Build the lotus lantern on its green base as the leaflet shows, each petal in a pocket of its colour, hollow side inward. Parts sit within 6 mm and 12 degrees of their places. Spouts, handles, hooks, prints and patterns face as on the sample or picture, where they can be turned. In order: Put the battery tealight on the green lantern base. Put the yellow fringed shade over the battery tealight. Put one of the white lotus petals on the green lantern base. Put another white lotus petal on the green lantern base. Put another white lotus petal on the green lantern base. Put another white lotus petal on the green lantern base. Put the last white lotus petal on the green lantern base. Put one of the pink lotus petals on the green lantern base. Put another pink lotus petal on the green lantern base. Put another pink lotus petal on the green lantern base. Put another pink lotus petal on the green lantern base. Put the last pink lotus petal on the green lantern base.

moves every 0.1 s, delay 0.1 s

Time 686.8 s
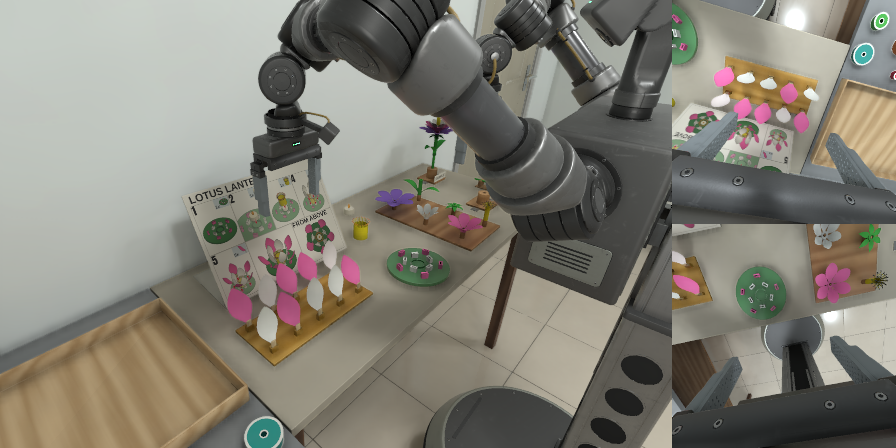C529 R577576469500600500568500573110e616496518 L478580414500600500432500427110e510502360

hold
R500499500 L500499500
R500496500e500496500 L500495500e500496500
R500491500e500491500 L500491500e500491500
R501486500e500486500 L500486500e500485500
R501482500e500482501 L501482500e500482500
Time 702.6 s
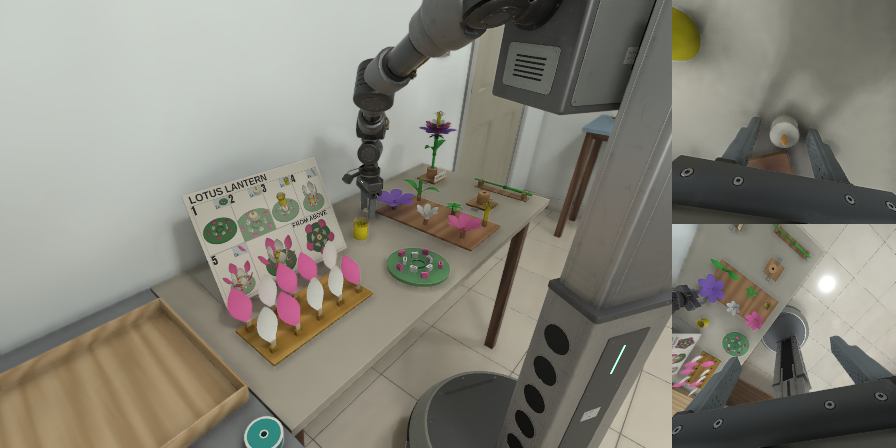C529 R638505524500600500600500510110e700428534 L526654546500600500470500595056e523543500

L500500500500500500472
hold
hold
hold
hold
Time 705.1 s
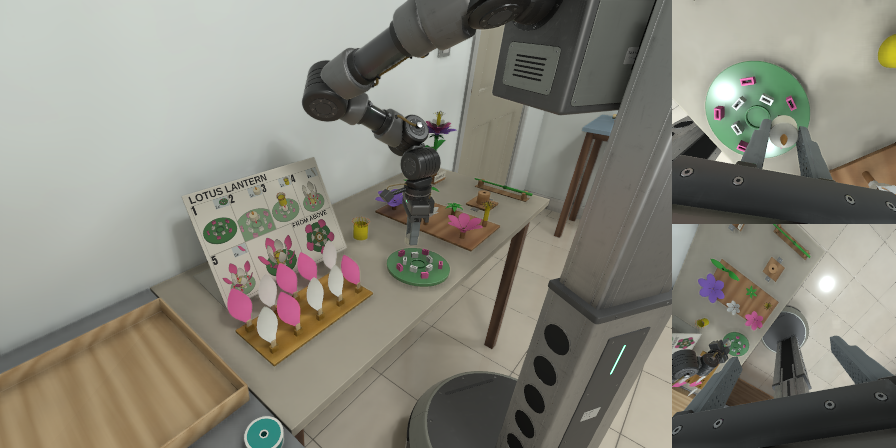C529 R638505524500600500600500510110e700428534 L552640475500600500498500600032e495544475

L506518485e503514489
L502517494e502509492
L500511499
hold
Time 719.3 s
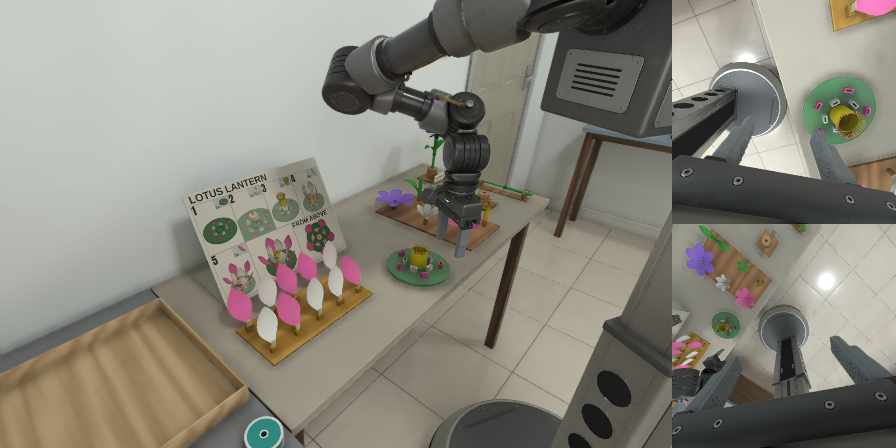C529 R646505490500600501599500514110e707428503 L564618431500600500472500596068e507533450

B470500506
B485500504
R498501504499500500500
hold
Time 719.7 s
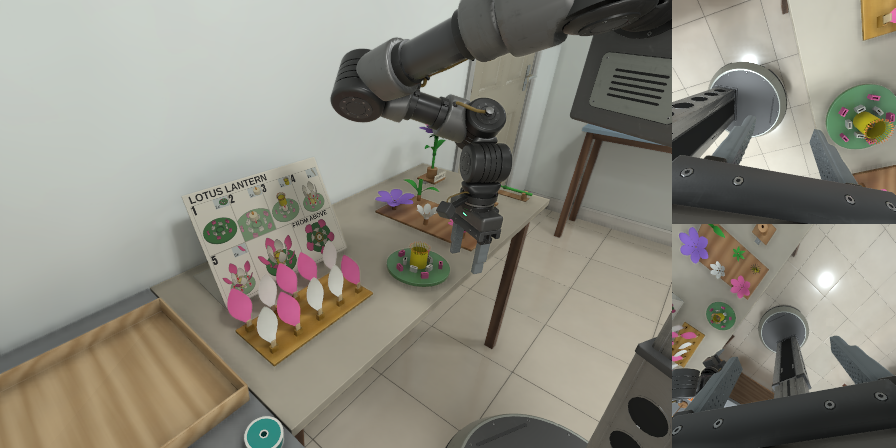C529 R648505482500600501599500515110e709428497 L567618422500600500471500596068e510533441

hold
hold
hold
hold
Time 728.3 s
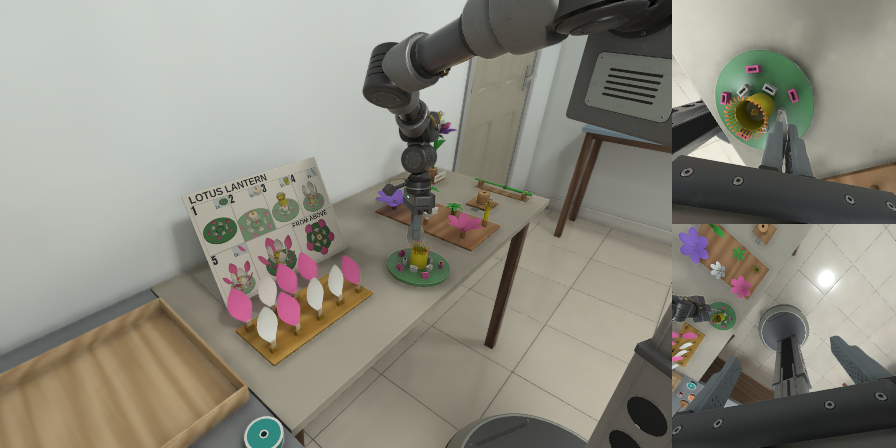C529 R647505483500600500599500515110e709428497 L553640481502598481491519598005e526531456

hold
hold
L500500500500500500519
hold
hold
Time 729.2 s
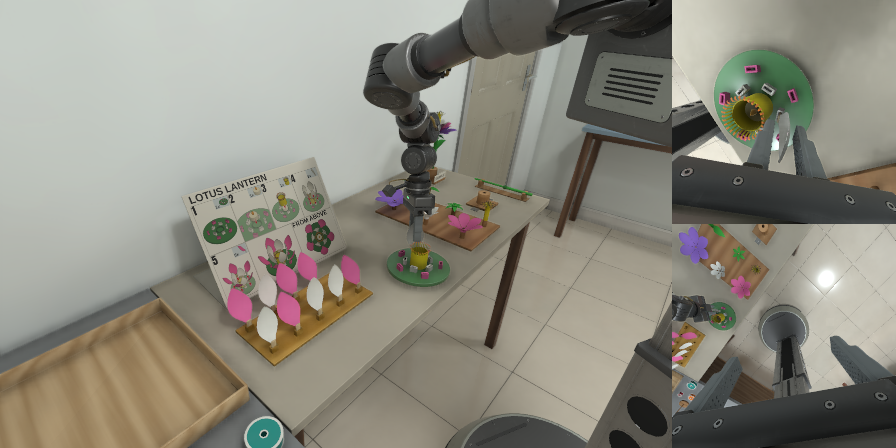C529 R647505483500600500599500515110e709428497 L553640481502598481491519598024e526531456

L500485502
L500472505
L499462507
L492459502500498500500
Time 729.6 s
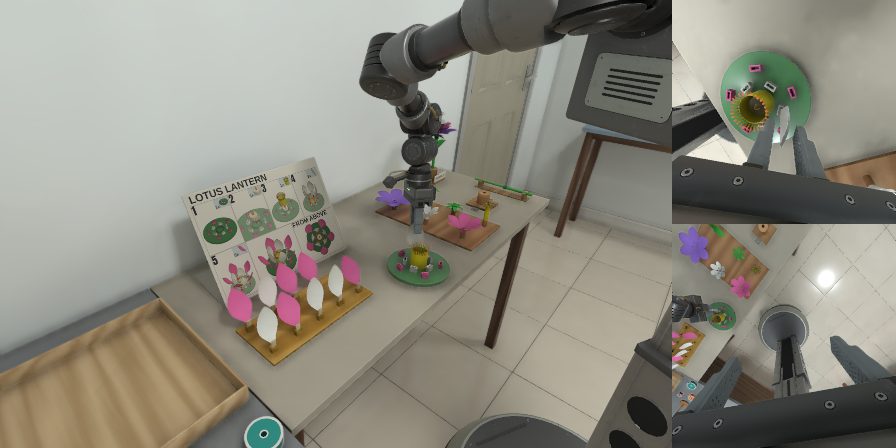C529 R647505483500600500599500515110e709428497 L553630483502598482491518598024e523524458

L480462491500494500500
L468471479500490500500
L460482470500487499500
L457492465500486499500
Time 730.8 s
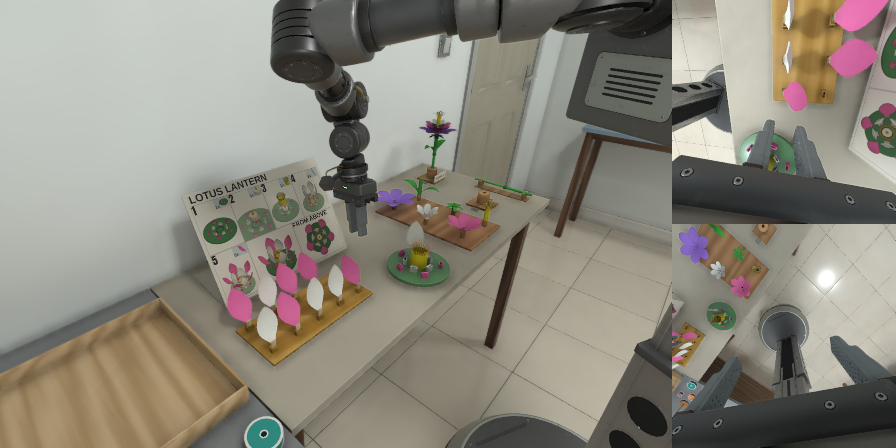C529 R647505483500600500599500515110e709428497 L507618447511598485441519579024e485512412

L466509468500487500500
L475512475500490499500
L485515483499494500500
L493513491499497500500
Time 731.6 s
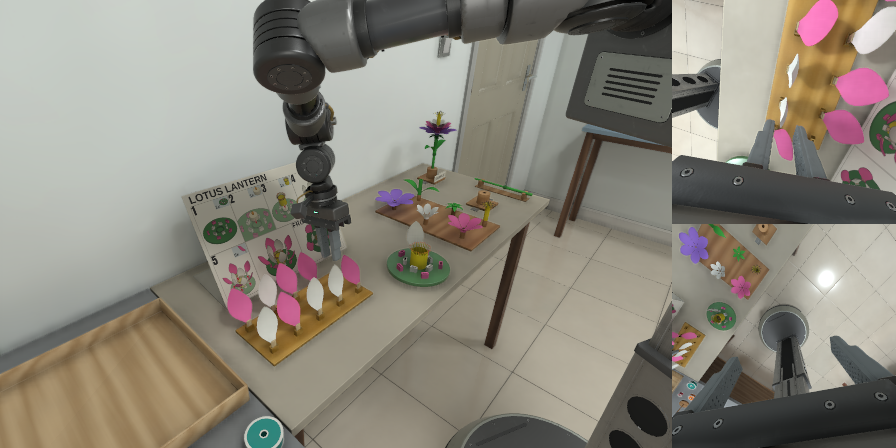C529 R647505484500600500599500515110e709428497 L496624435514598486430520569024e482513401

hold
hold
L502512498
L504524496
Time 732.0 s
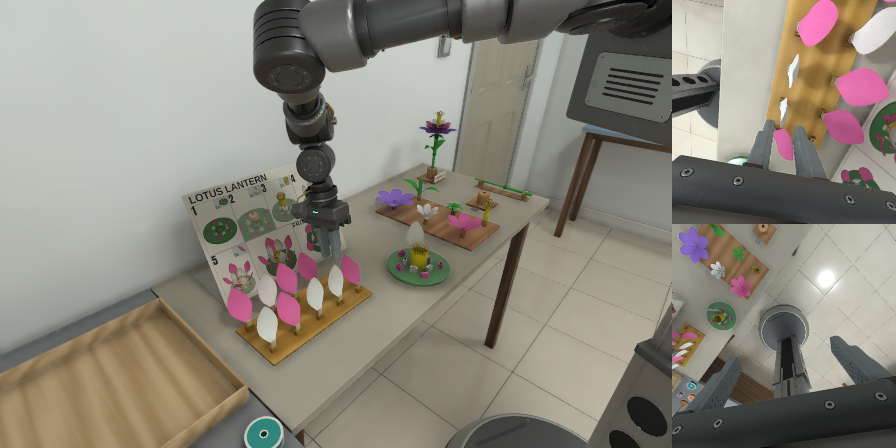C529 R647505483500600500599500515110e709428497 L496625435514598486430520569024e482513402

L506534494501500500500
L506535495
L504530495
L503521497
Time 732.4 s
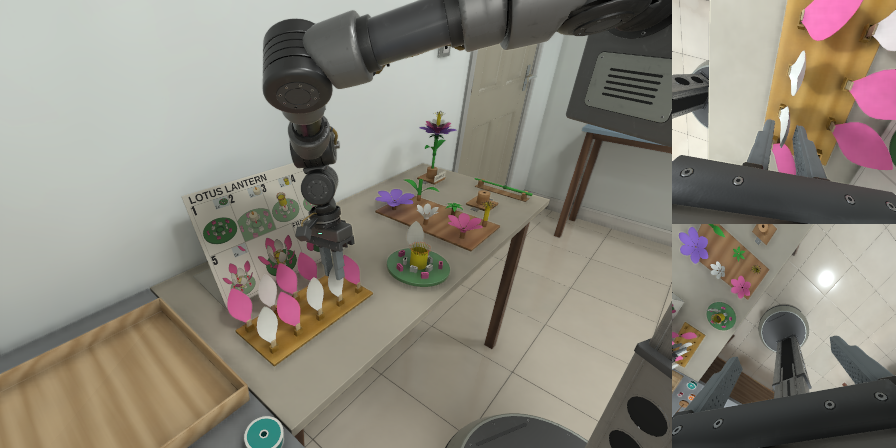C529 R647505483500600500599500515110e709428497 L499639433514598487430520569024e485522404

L502511499500499501500
L501504500
hold
hold
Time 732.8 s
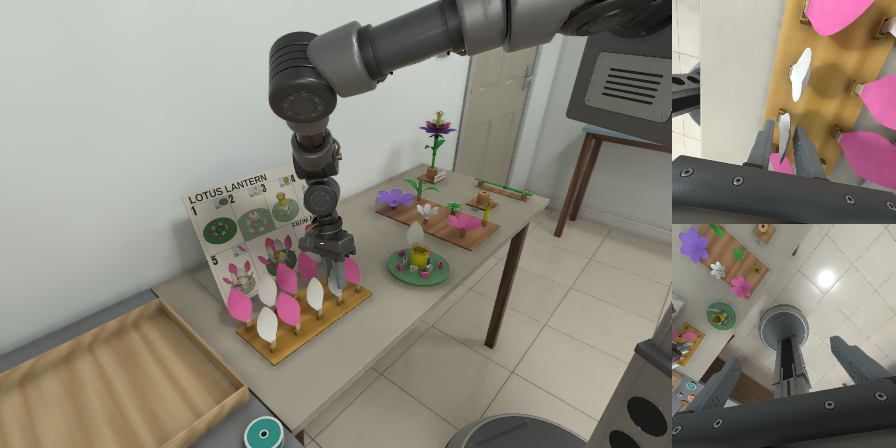C529 R647505483500600500599500515110e709428497 L499641433514598487429519568024e486524405

hold
L500500500500500500476
hold
hold
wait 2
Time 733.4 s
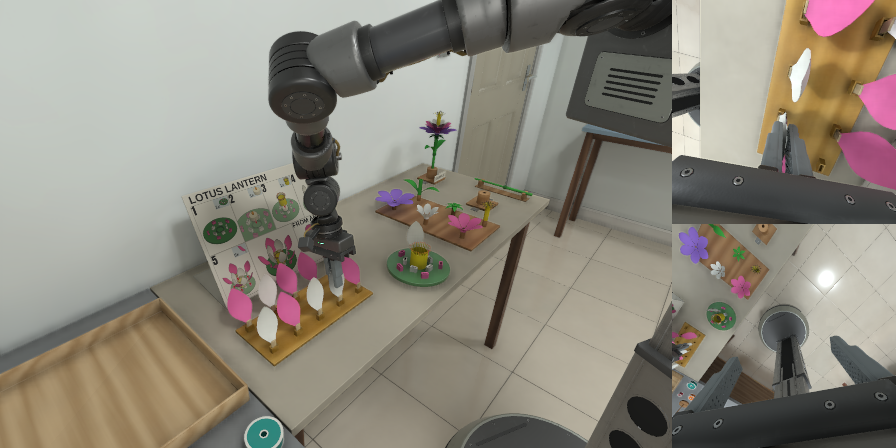C529 R647505483500600500599500515110e709428497 L499641433514598487429519568006e486524405

hold
L500497500
L500492500
L501486500e495487497
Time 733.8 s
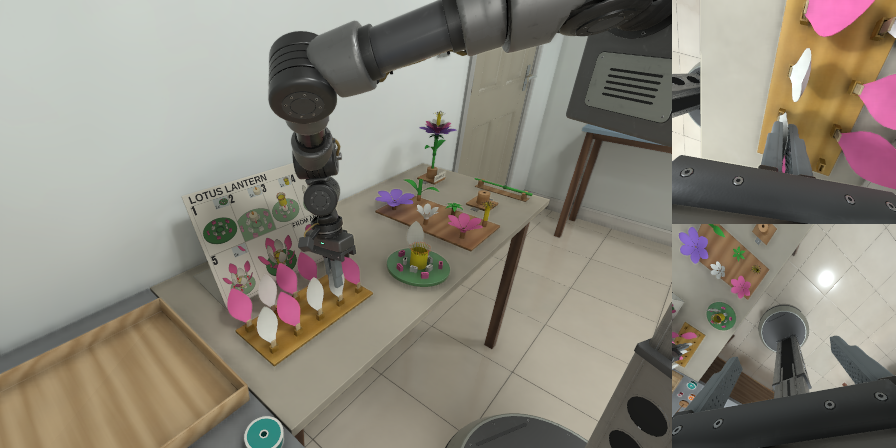C529 R647505483500600500599500515110e709428497 L499641433514598487429519568005e486523404

L502479501
L508476507500498500500
L518477516500494500500
L529482526500490500500
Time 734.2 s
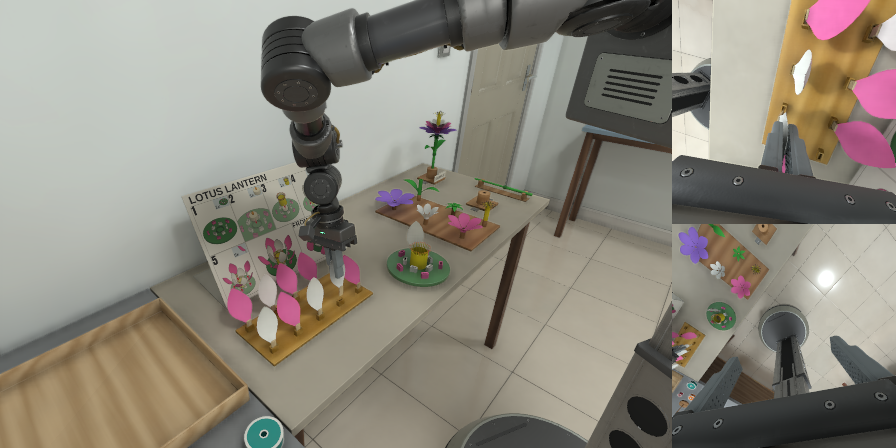C529 R647505483500600500599500515110e709428497 L501633434514598487428519567005e484518404

L536487534500487500500
L542491538500485500500
L544494540500484500500
L544497540500484499500e516509534
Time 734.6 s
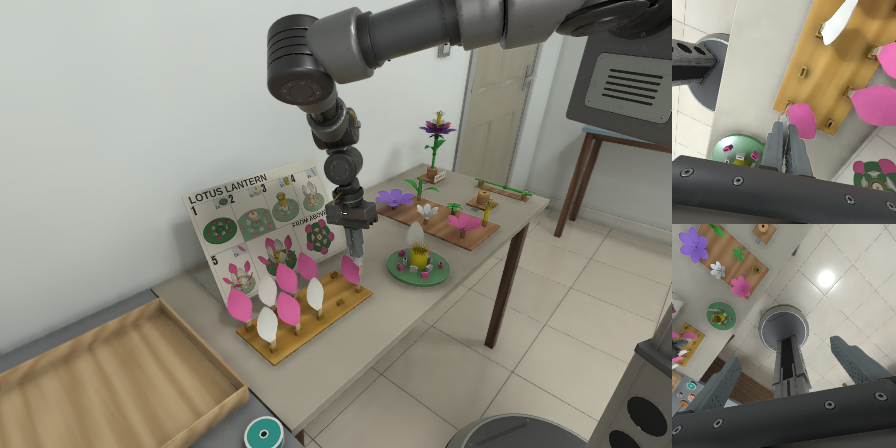C529 R647505483500600500599500515110e709428497 L515628448515598490417518552005e487520413

L544499539500484499500e518510535
L541502537500485499500e519511532
L538505533500486500500
L532508527500488500500
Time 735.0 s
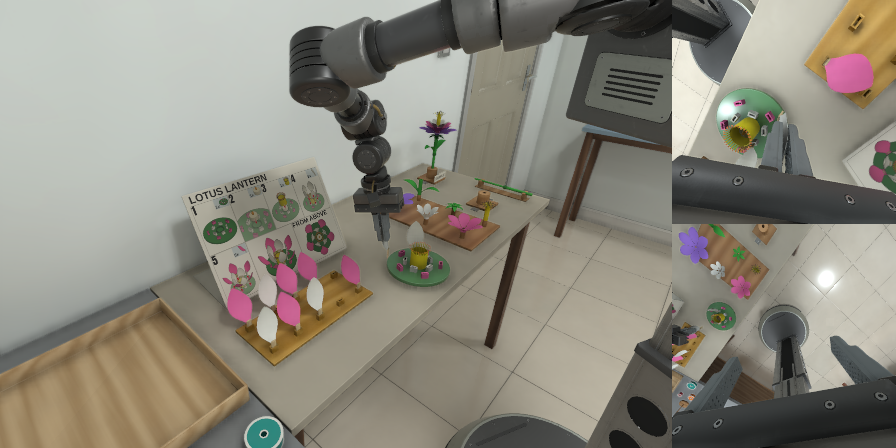C529 R647505483500600500599500515110e709428497 L532628463518598494408519533006e495525427

L527511522501490500500
L518513514500494500500
L510514507500497500500
L505511503
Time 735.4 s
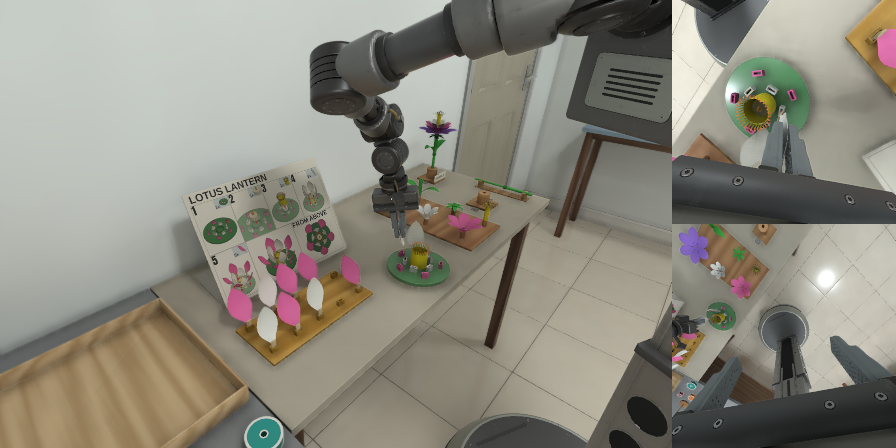C529 R647505483500600500599500515110e709428497 L542632471519598495404519522005e501530433

hold
hold
hold
hold
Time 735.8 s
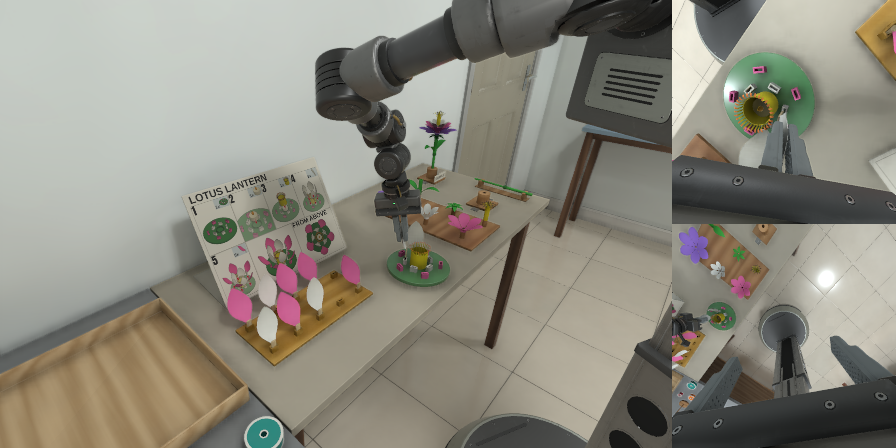C529 R647505483500600500599500515110e709428497 L543634471519598496404519522005e502531433

L499502500
L498504500
L499506500
L500505500
L500505500
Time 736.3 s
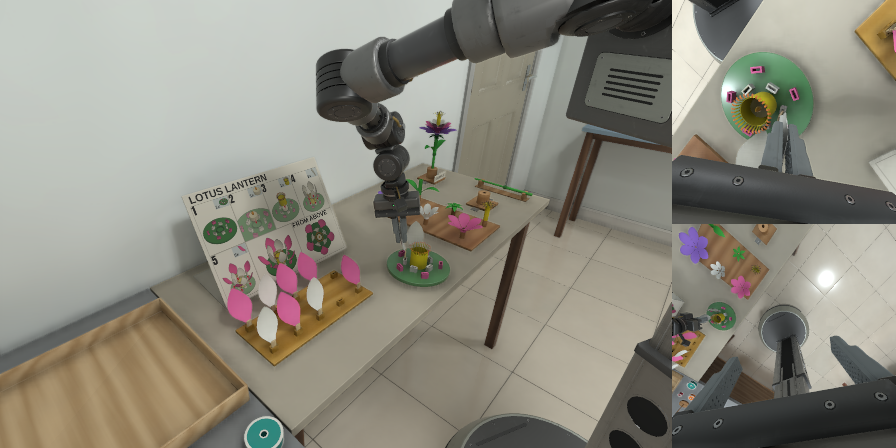C529 R647505483500600500599500515110e709428497 L542636472519598496404519522005e502532433

L500505500
L500506500
L500505500
L500505500
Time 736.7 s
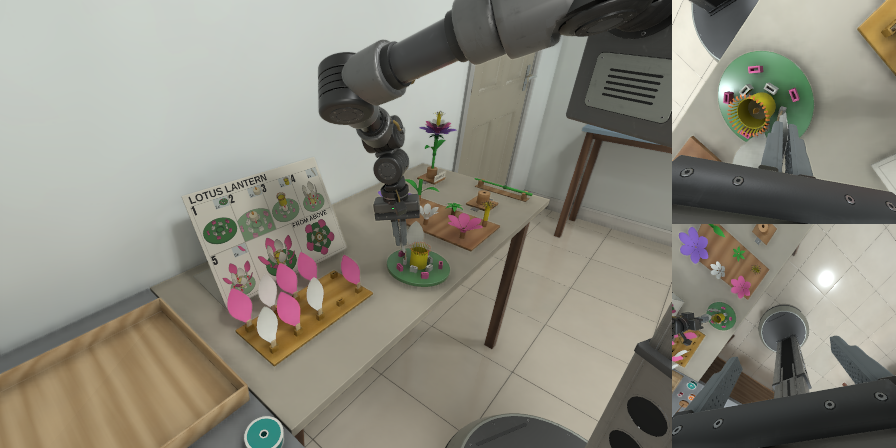C529 R647505483500600500599500515110e709428497 L542638472519598496404519522005e503533433

L500505500
hold
L500501500
hold
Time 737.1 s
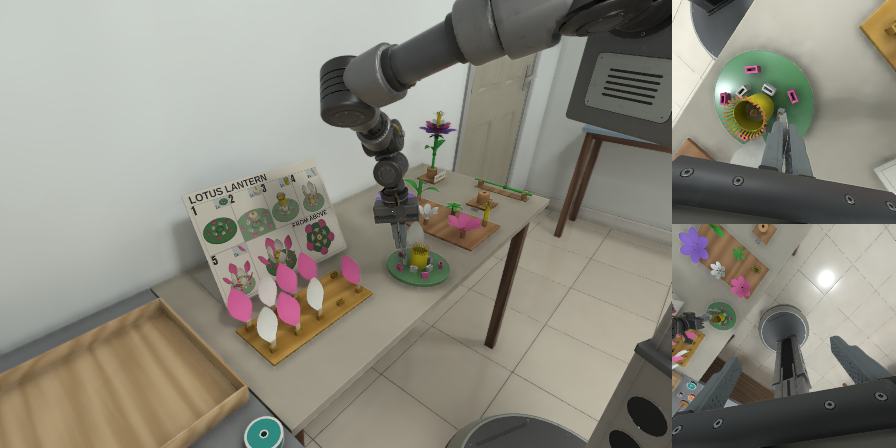C529 R647505483500600500599500515110e709428497 L542640472519598496404519522005e504534433

hold
L500500500500500500519
hold
hold
hold
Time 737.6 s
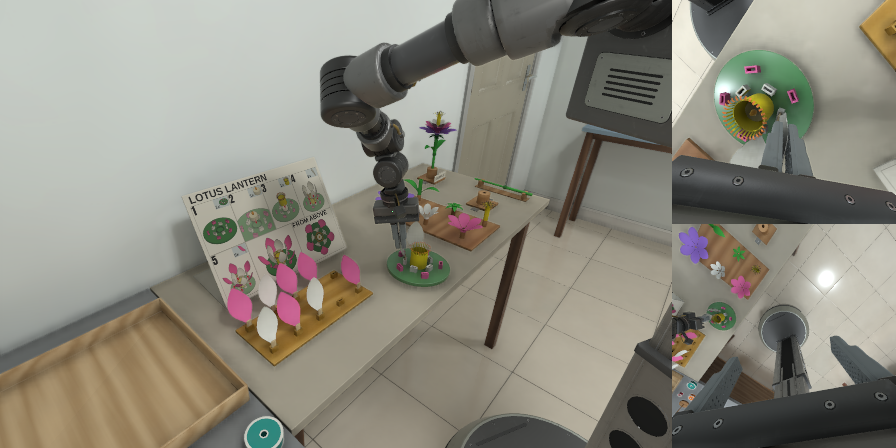C529 R647505483500600500599500515110e709428497 L542640472519598496404519522005e504534433

hold
hold
hold
hold
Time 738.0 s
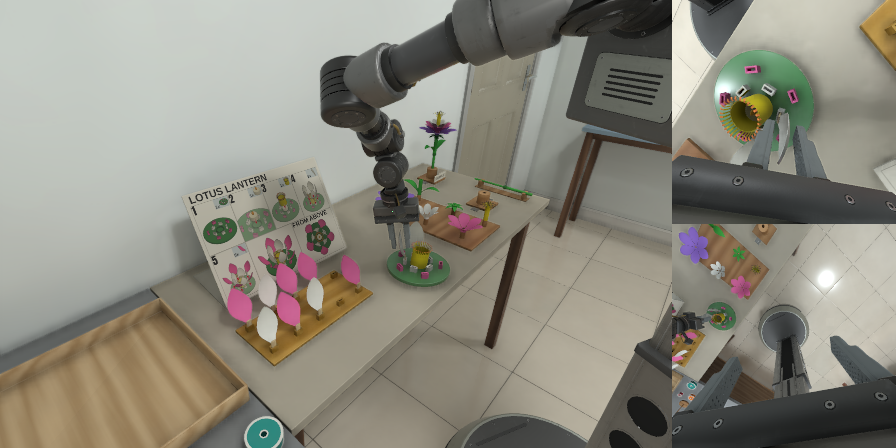C529 R647505483500600500599500515110e709428497 L542640472519598496404519522024e504534433

L499495500
L498486500
L495474501e489482498
L493464501e485475497
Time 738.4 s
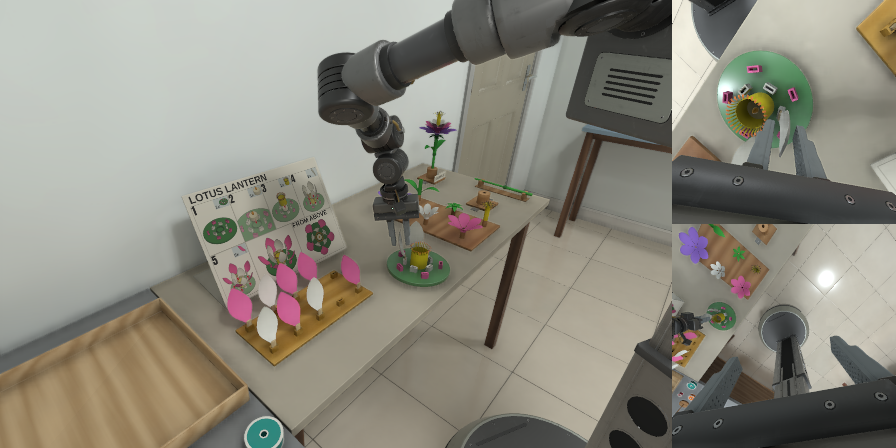C529 R647505484500600500599500515110e709428497 L541635472519598496404519522024e502531433

L487460497500501500500e481472491
L478462488500504500500e478473483
L468470478500507500500e476475474
L462481470500510500500e476479468
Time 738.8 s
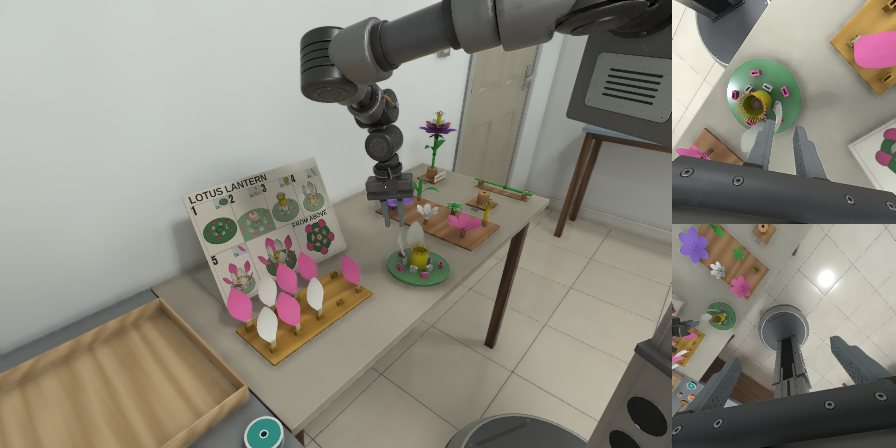C529 R647505484500600500599500515110e709428497 L533620468518598496405519526024e493520426

L459490464500512500500e478484464
L459495463500512500500e481486464
L458498462499512500500
L459500463500512500500
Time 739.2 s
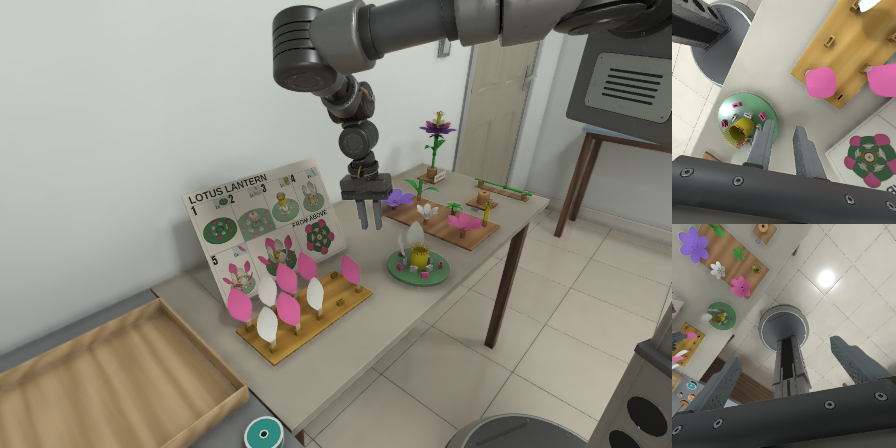C529 R647505483500600500599500515110e709428497 L517617453517598493411519542024e485514412

L459500463500512500500
L458500462500512500500
L458502462500512500500
L459504463499512500500
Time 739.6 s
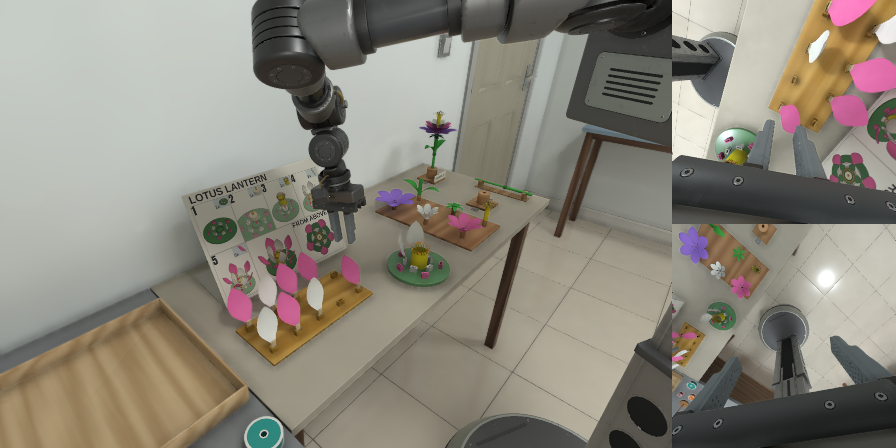C529 R647505483500600500599500515110e709428497 L500617438516598490419519556024e481511398

L462507464499512500500
L468510468500510500500e497496484
L476513475500508500500e499499489
L486514484500505500500
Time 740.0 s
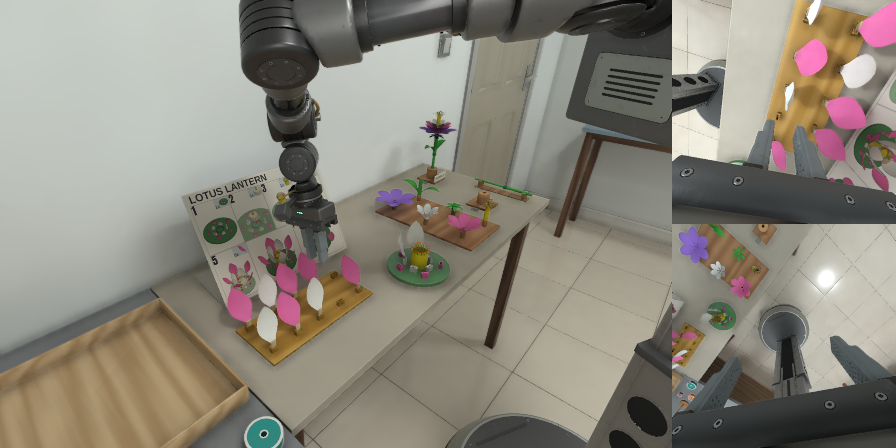C529 R647505483500600500599500515110e709428497 L487621425515598488428519567024e480509391

L494512491
L498507497500501501500
hold
hold
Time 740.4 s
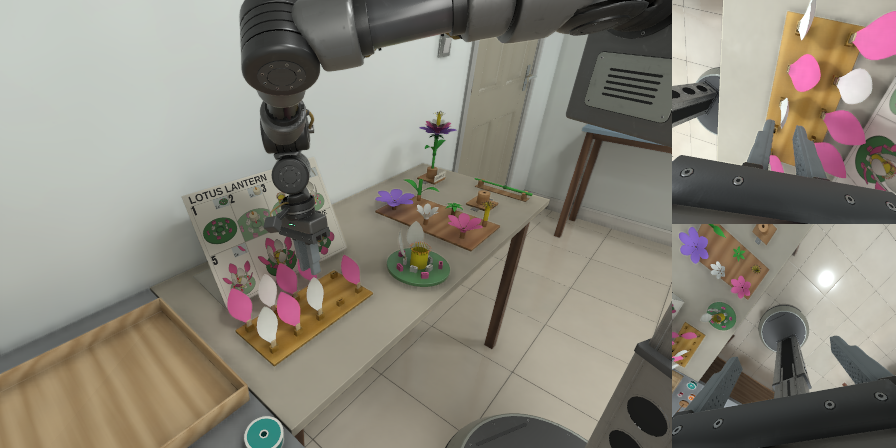C529 R647505483500600500599500515110e709428497 L485625423514598487430519569024e480511391

hold
hold
L502511498
L504522497
L506532495
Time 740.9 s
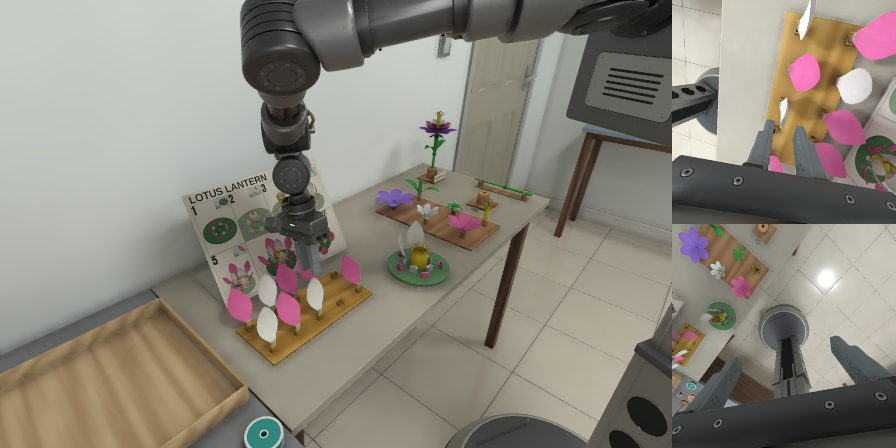C529 R647505483500600500599500515110e709428497 L486627423514598487430519569024e481513392

L506534495
L505530496
L503520497
L501510499
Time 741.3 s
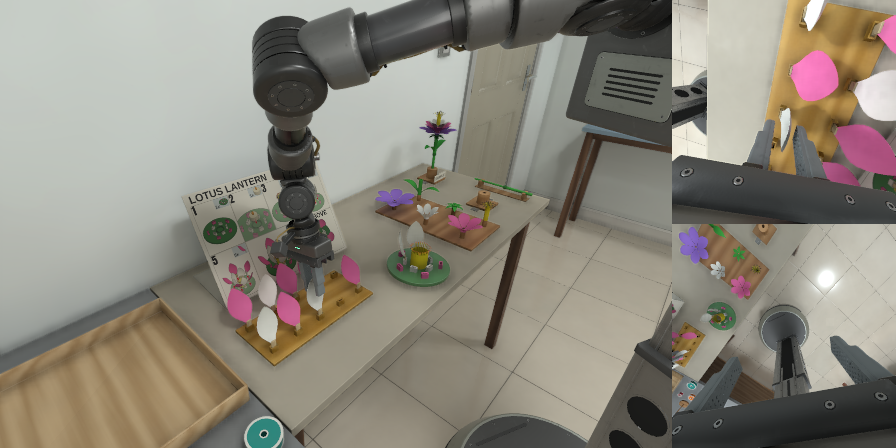C529 R647505483500600500599500515110e709428497 L488640421514598487430519568024e483521395

hold
L500500500
hold
hold
L500500500499500500476
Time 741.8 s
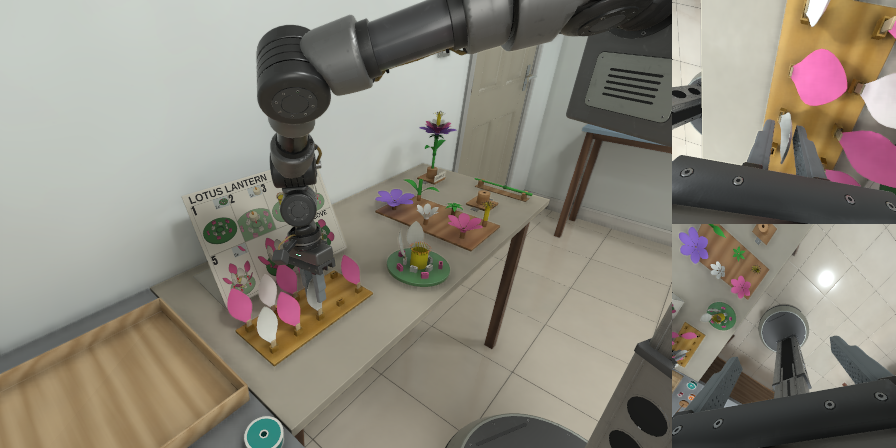C529 R647505483500600500599500515110e709428497 L488641421514598487430519569024e483521395

hold
hold
hold
hold
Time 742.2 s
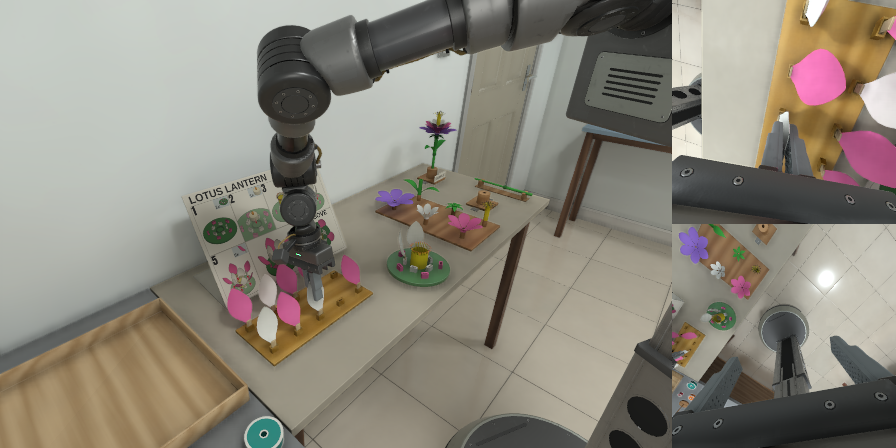C529 R647505483500600500599500515110e709428497 L488641421514598486430520568005e484522396

hold
L500497500
L500493500
L501486501
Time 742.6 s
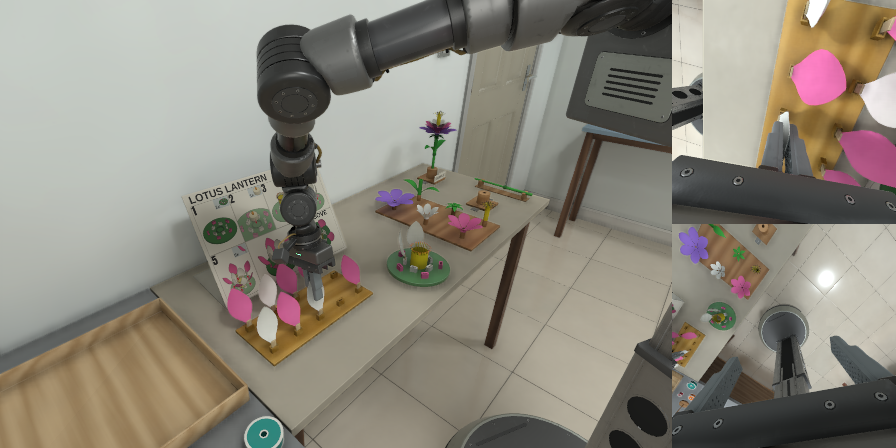C529 R647505483500600500599500515110e709428497 L488640421514598486430520568005e483521395

L502480501
L508476505501503500500
L517475512502510500500e496485500
L528477519503518500500e498488509
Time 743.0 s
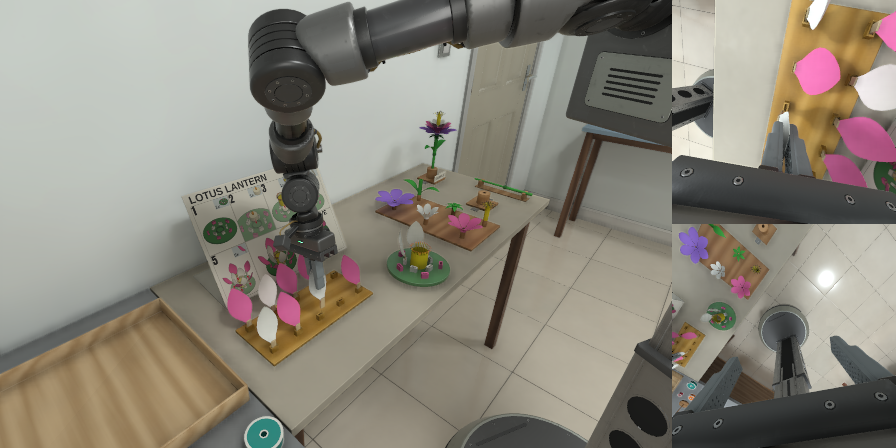C529 R647505483500600500599500515110e709428497 L491631423513598487433518572005e481515393

L537481525503525501500e500491518
L543484528503528501500e503496527
L546487531503530501500
L546489531503530501500
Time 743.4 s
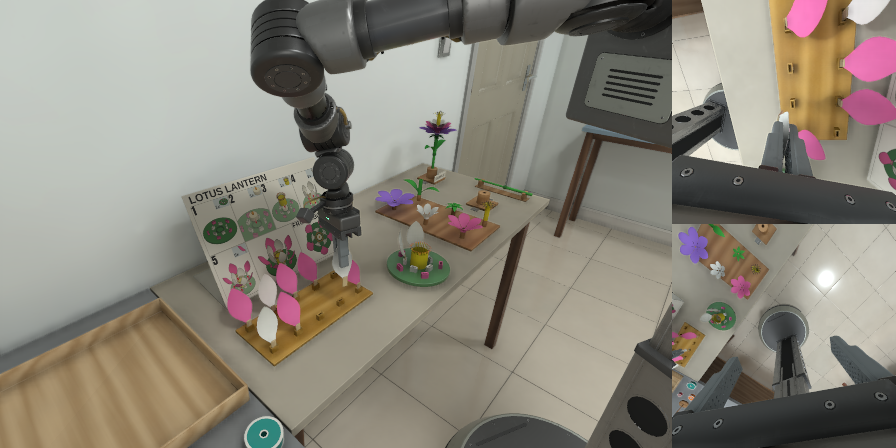C529 R647505483500600500599500515110e709428497 L507624434507599488464514592005e482513402

L547490531502530501500
L547490531502530501500
L546491531501529501500
L546491531500529501500e527502555
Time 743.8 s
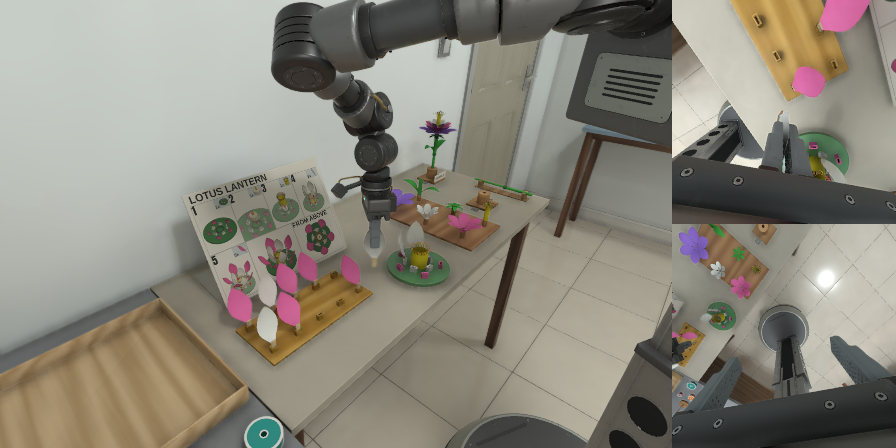C529 R647505483500600500599500515110e709428497 L525621446500599489505511599005e489515421

L546490531500530502500e532499557
L547490531500530502500e537499556
L547490531499530502500e540499553
L547491531499530502500e544498551
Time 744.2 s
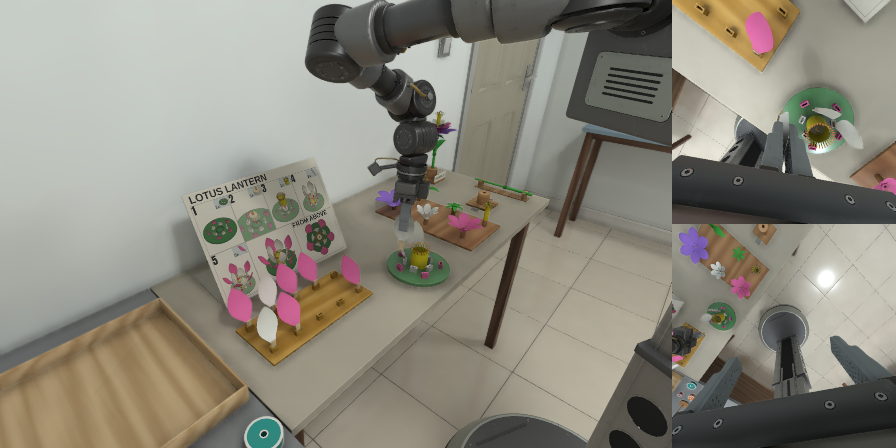C529 R647505484500600500599500515110e709428497 L544617459493599490544512589005e503515443

L547491531498530502500e548496548
L544496530498529502500e550499542
L541507528497529502500e551505535
L531521521497527502500e545513525
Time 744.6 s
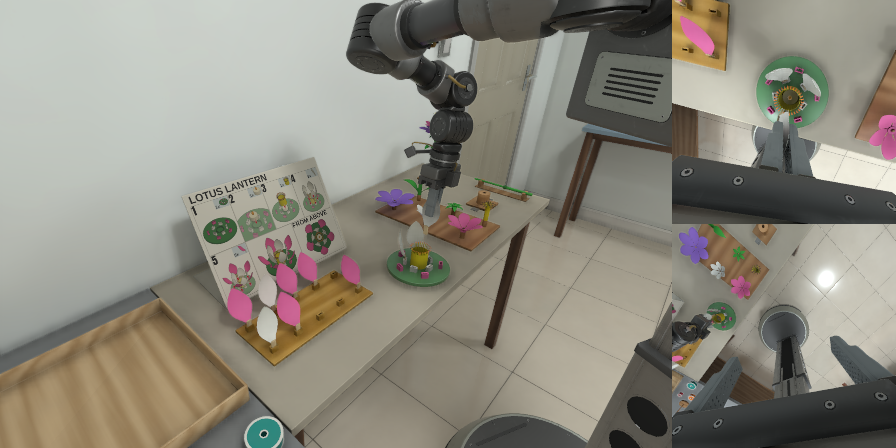C529 R647505483500600500599500515110e709428497 L562616471487599491576516563005e523515461

L518533513497525501500e535520514
L505538505498519501500e522523504
L498535500500511500500
L496527498501504500500
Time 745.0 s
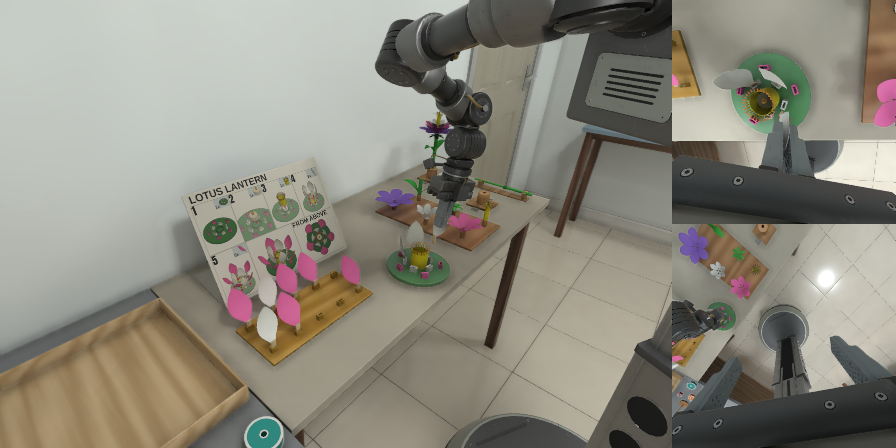C529 R647505484500600500599500515110e709428497 L566629474483598491590519540005e534523464

L497519498
L498512499
hold
hold
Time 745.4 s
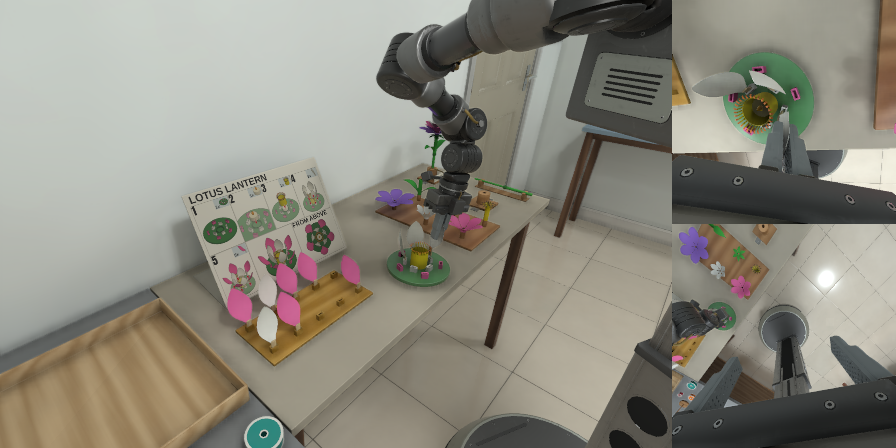C529 R647505483500600500599500515110e709428497 L565635474483598492590519539005e534527463

L500500500
hold
hold
L501501499
L502502499
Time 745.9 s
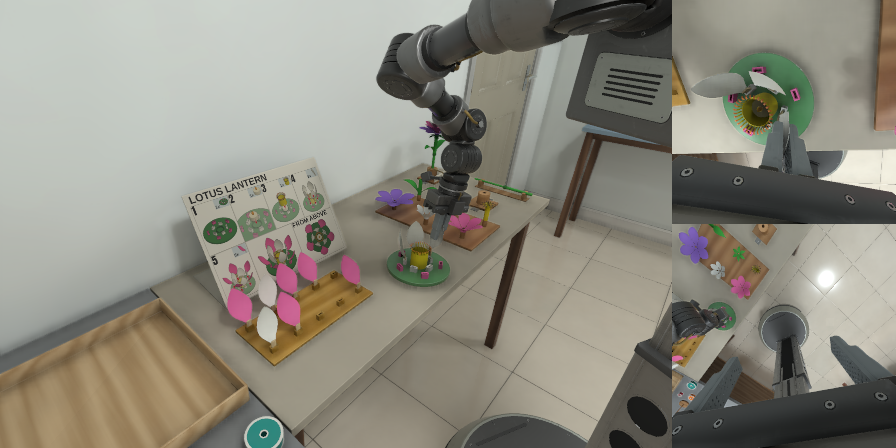C529 R647505483500600500599500515110e709428497 L565635474483598492590519539005e534527463

L502504499500501500500
L501505499
L500506499
L499505500
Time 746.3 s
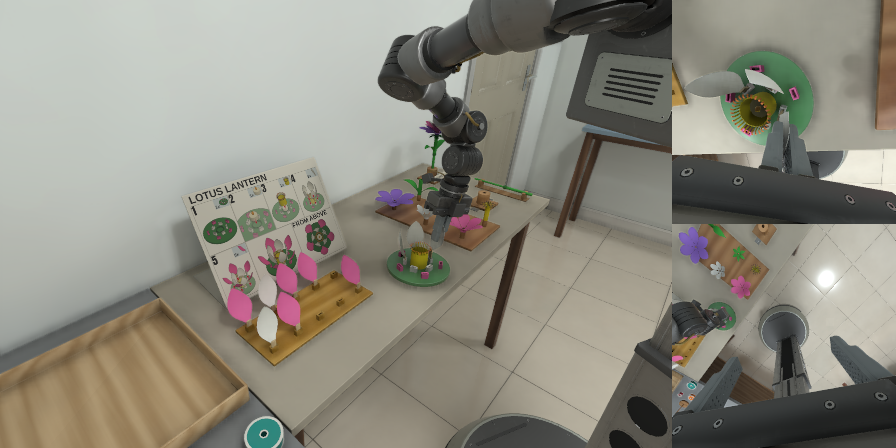C529 R647505483500600500599500515110e709428497 L566637474483598492590519538005e535529462

L499505500
L499506499
L498507499
L499505500
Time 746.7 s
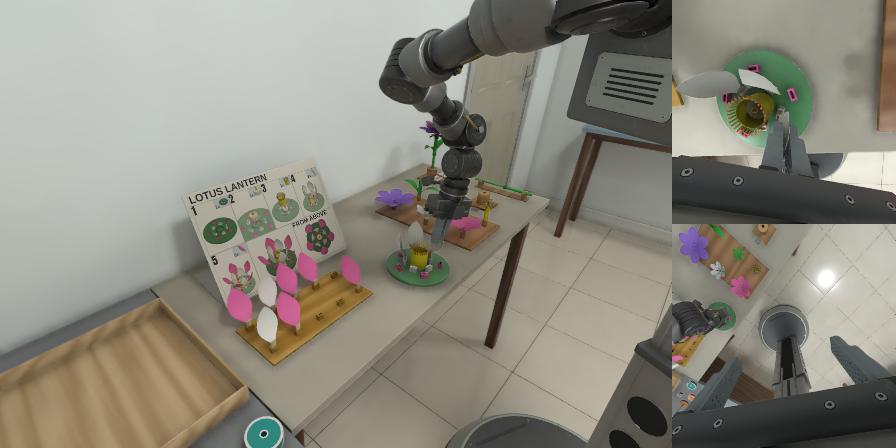C529 R647505483500600500599500515110e709428497 L566639474482598493590519538005e536530462

L500503500
hold
hold
hold
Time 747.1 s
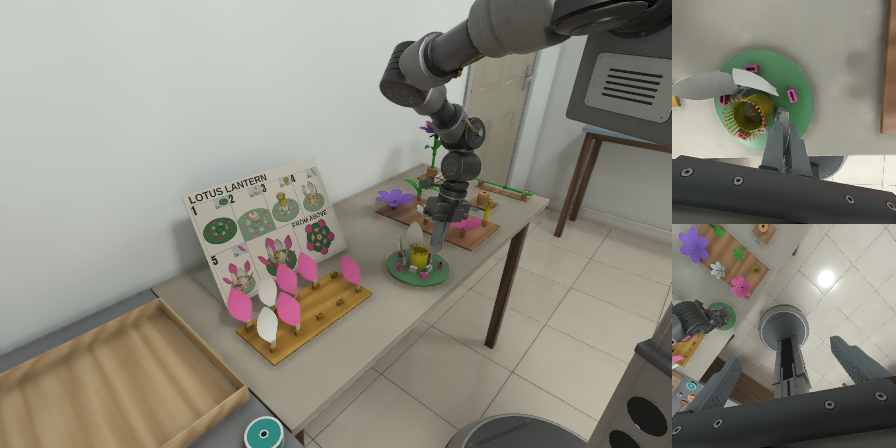C529 R647505483500600500599500515110e709428497 L566640474483598492590519538005e536531462

hold
L499500500500500500519
hold
hold
